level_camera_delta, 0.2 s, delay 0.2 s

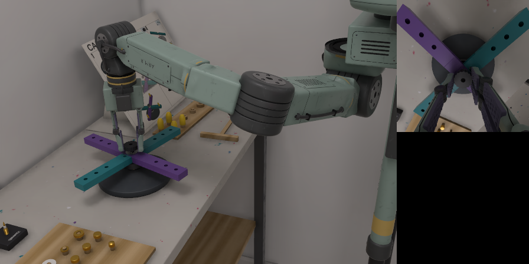R -188 497 948, 0 100 0, 99 0 14, 32. Camera 595, -2 45 89, 100 5 0

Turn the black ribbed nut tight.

R501500499500610500491
